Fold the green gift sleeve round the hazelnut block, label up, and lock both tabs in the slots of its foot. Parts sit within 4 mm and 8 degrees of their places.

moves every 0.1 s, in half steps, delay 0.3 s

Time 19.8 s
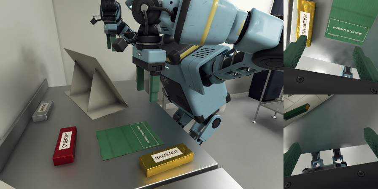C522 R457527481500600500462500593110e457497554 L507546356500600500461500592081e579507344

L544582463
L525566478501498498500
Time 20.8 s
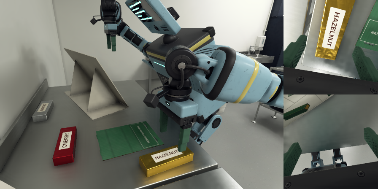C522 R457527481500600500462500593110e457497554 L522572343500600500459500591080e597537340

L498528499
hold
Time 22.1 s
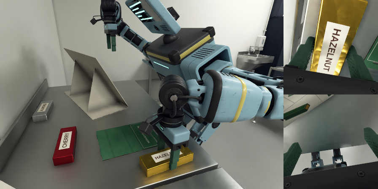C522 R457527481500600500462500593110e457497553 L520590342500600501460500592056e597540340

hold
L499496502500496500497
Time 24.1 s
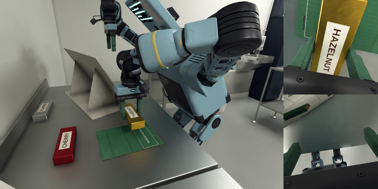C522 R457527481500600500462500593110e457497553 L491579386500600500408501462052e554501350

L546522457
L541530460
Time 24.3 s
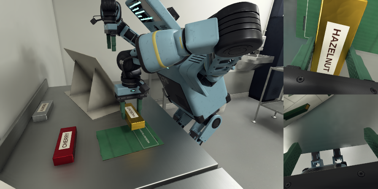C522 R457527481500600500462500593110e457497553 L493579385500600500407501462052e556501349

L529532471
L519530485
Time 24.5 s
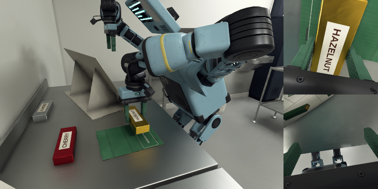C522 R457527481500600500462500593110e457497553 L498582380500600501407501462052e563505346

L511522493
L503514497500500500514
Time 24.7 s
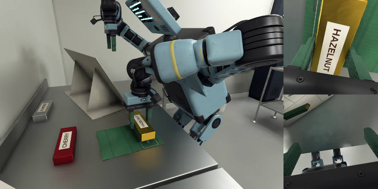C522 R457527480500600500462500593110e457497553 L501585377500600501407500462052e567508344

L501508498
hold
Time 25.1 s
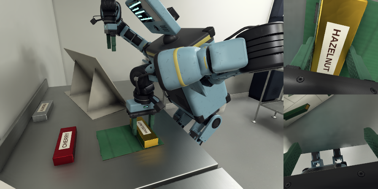C522 R457527481500600500462500593110e457497553 L502589376500600501407500462060e568510343

hold
R487502475498488506490 L500472500500500500504
R477504445495476511473 L498446499498500499493
R498508416492466514500 L487444500496500505500e509486505
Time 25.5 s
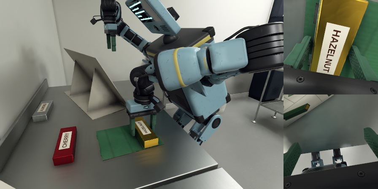C522 R457527481500600500462500593110e457497553 L502589376500600501407501462066e568510343

R524512399489458516476 L470454502497500511460
R545516392487454517500e501490427 L441464501495500515464
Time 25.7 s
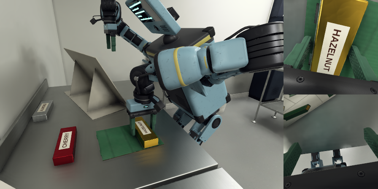C522 R456527479499600500459500591104e457497552 L503587376500600501407501462068e568509343

R556520398485456516479e504494432 L416474502492500519460
R561524399485456514500e504500432 L401486504491500522469
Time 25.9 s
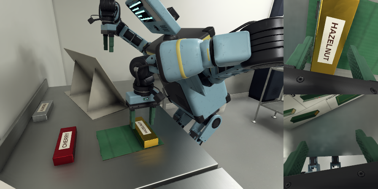C522 R456528467492600495445500583077e455497541 L500579376497600499407497463053e569507344

R565528402484456512480e503506434 L403500504491500522500
R570532404480454511500e502512438 L418510503492500519500
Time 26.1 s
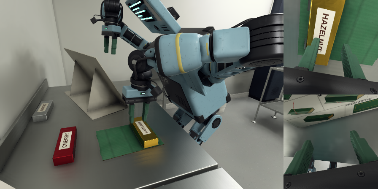C522 R459530458489599490434500575065e456496537 L496576376493600498408493462031e567505345

R571538409480454511480e501518442 L441514503495500515500
R571542410479454508500e499526439 L466510502497500510500
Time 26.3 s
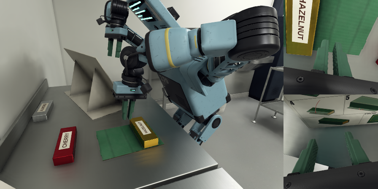C522 R466532447486598483423500563049e456496529 L485575376485599494409484463003e561502347

R572548413479454506482e499532441
R573556417478454504500e496540443
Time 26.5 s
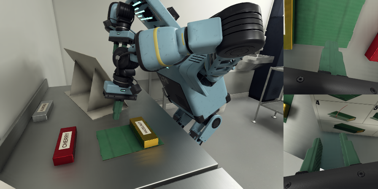C522 R475537434485595472411500545025e457498519 L474576376477597490410475463000e552501350

R571562423477456501500
R565572430477456499500
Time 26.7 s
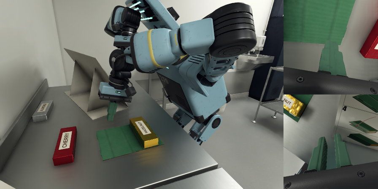C522 R481540427487593465406500534015e457500515 L471577377475596490411473464000e551501350

R560584439477454499500
R552594451478454498500
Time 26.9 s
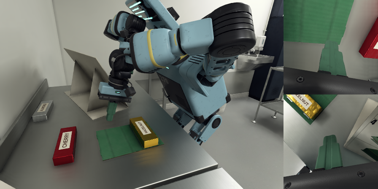C522 R491548415494589454401500513000e456506506 L471577377474596490411472464000e551501350

R542596465478456496500
R527588479481462494500e482582499
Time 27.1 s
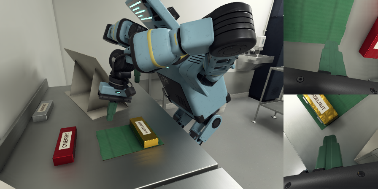C522 R497556407502585447400500496000e455515501 L471577377475596490411473464000e551501350

R516572490485472493500e486568504
R505540497493484496500
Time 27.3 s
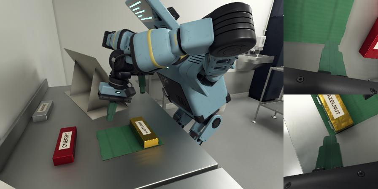C522 R502564403509581442401500483000e454520499 L471577377475596490411473464000e551501350

hold
hold
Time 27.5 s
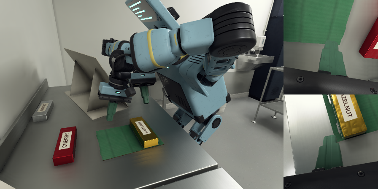C522 R505574400520577439405500469000e452529499 L471577377475596490411473464000e551501350

hold
R500514487 L475512486498500506500
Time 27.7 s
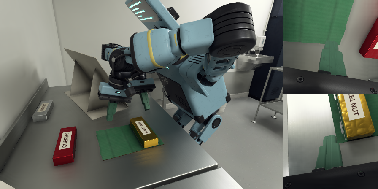C522 R506579400525574438407500462000e451534499 L471577377475596490411473464000e551501350

R499528477 L449524474497500511500
R501536477 L444538471494500513500
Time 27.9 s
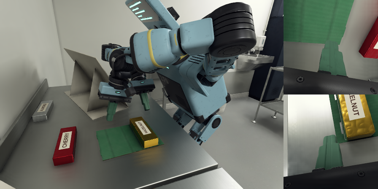C522 R506579400526574438408500462000e451534499 L471577377474596490411472464000e551501350

R501536484 L453544476494500513500
R499534489 L467542484497500511500e480534490
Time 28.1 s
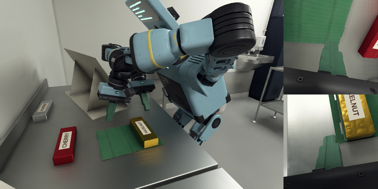C522 R506580399525574438407500462000e451535499 L469577376473596489411471464000e550501350

R500528494500502500500 L480538490497500510500e490538484
R501520496 L490530493498500508500e495528488
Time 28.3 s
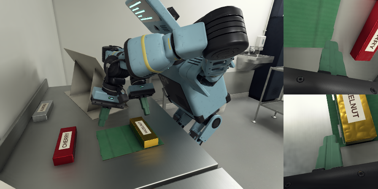C522 R506585396526575438408501462000e453539496 L462583371467594486413465465000e545504351

R500512500 L496520499498500506500
R499506502 L500510500
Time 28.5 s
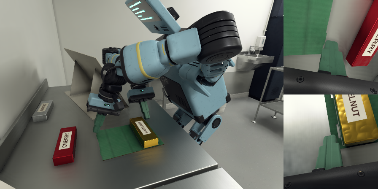C522 R506589395525575438407500462000e453540495 L459587370464592485415461465000e544509349

R499506502500500500500
hold
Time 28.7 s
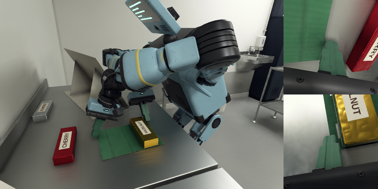C522 R506590395525574438407500463000e453541495 L458590369462591485416459466000e543510349

hold
R499508502 L504502501
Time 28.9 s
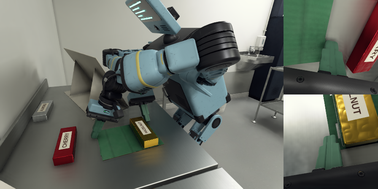C522 R506590395525574438407500463000e453541495 L458590369461591484416458466000e543510348

R499510502 L508500502
hold
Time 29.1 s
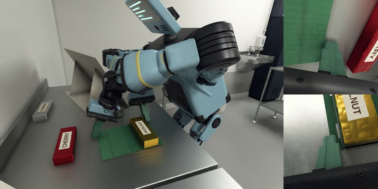C522 R506590395525574437407500463000e453541495 L458590369461591484416458466000e543510348

hold
L504500501
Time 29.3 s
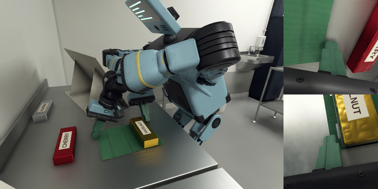C522 R506590395525574437407500463000e453541495 L458590370461591484416458466000e544510348

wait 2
L506496502
L506488502
L508476502
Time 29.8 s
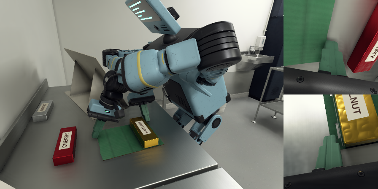C522 R506590395525573437407500463000e453541495 L458590370460590484416457466000e544510348

L511462505
L517450507
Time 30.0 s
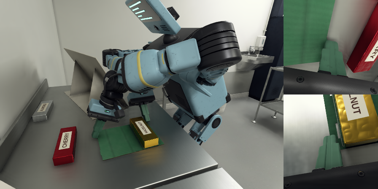C522 R506590395525573437407500463000e453541495 L458590370460590484416457466000e544510348

L522446509
L534444512502500494500
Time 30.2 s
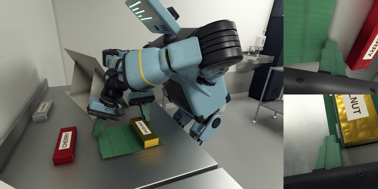C522 R506590395526573437407500463000e453541495 L459588370460590484416457466000e545509348

L543446517503500490500
L547454518505500485500
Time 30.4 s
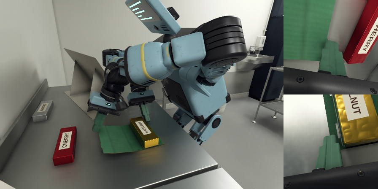C522 R506590395526573437407500463000e453541495 L460582370460590484416457466000e548507348

L547466518508500481500
L545478518509500478500
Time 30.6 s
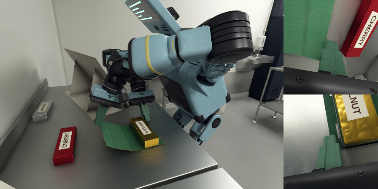C522 R506590395526573437407500463000e453542495 L464574372462591484416459465000e553503349

L545486518510500474500
L545500518511500470500e496502501
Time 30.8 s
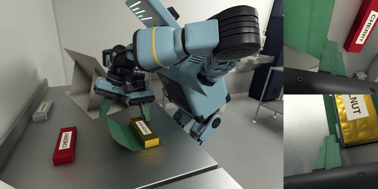C522 R506590395525573437407500463000e453542495 L469569374467593486414464465000e555501349

L545514518514500469500
L540526514514500469500
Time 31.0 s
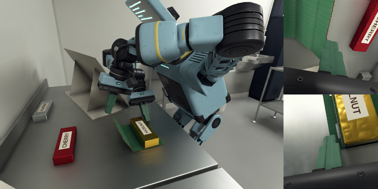C522 R506590395525573437407500463000e453542495 L473567376474596489411472463000e556500349

L530532511511500472500
L515546507509500476500
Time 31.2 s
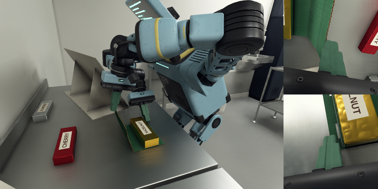C522 R506590395525573437407500463000e453542495 L478567378485599494409484462000e555501349

L500554500507500483500
L493558496
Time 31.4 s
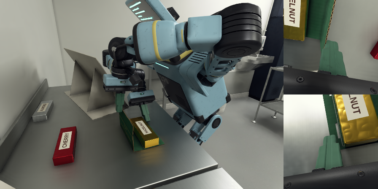C522 R506590395525574437407500463000e453542495 L481569379494600498408493462000e554501349

L489552495
L490542497
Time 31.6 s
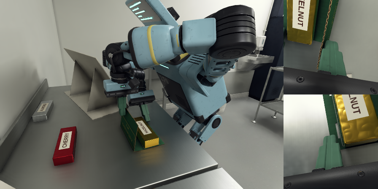C522 R506590395525573437407500463000e453542495 L483575380504600502408505462000e549504350

L494528498499500504500
L504504501497500510500
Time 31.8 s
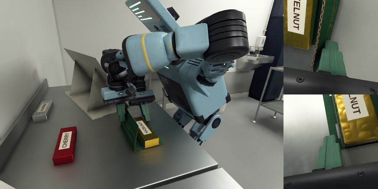C522 R506590395525573437407500463000e453542495 L482581379506600503408507462000e546506349

L511484503495500511500
L517478505
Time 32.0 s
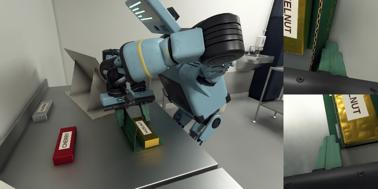C522 R506590395525573437407500463000e453542495 L481585379506600503408506462000e545507349

L521480508499500502500
L524484509e523500492
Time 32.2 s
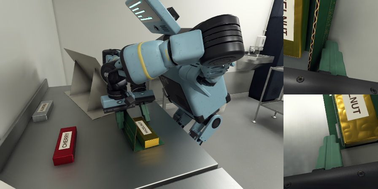C522 R506590395526573437407500463000e453542495 L482586379503600502408503462000e547506349

L526488510
L522492509
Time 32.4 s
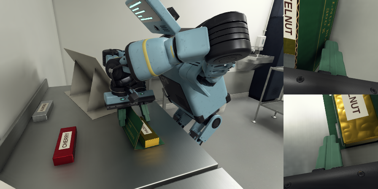C522 R506590395526573437407500463000e453542495 L484583380500600500408500462000e551505349

L521494508
L519498508
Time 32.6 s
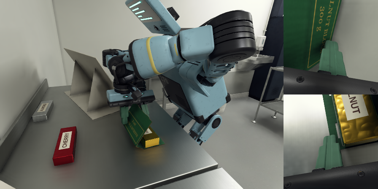C522 R506590395526574437407500463000e453542495 L486581381500600500408500462000e553505348

L517498507
L517492505
